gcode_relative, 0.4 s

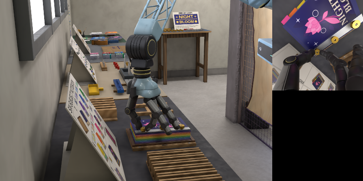R 669 404 83, -1 0 -100, -89 46 1, 13, tips 0 -20 175, 30 115 165, 0 16 178, -30 116 164. Camera 561 1594 526, 11 -96 -26, -99 -10 -2

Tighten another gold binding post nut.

G91 G1 X-0.3 Y1.1 Z0.9 A0.0 B0.0 C0.0 S0.2
M100 (thumb) 0.0 -1.8 1.7
M100 (index) 0.0 -7.6 4.8
M100 (middle) 0.0 0.9 1.0
M100 (ring) 0.0 -9.4 6.1
